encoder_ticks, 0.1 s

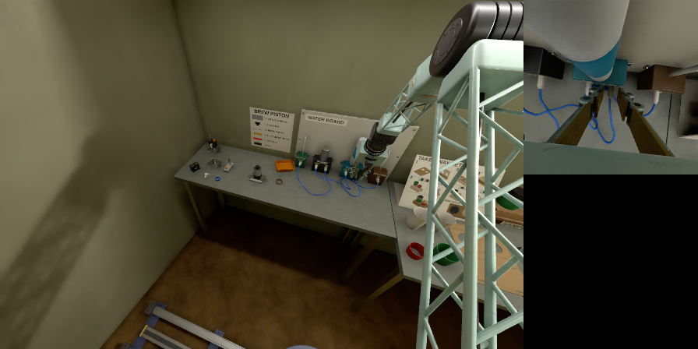R joints 1 55 90 0 18 -1, 988 -21 828, 28 0 -96, -1 -100 0, 35. Torso joints 154. Base. Camera 58 237 1588, 68 23 -69, 32 -95 0
2063,2677,3075,2052,2253,2035,35,154,0,0,2048

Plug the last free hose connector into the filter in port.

2063,2658,3092,2052,2255,2035,70,154,0,0,2048
